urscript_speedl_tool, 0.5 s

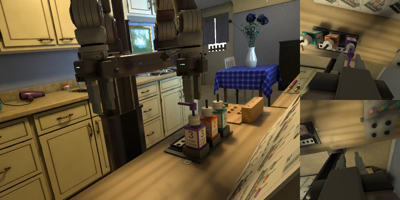R -134 119 485, 0 100 1, -68 1 -74, 30. L 119 147 598, -2 100 1, -67 -1 -74, 34. Base. Camera 347, -3 23 97, 99 11 0

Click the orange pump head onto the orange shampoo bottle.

speedl(in_tool([-0.001, 0.000, 0.000, 0.00, 0.00, 0.00]), a=5) # right
rq_move(173) # right
speedl(in_tool([-0.034, -0.171, -0.003, 0.00, 0.01, 0.12]), a=5) # left
rq_move(162) # left
set_base([0.000, 0.000, 0.000])
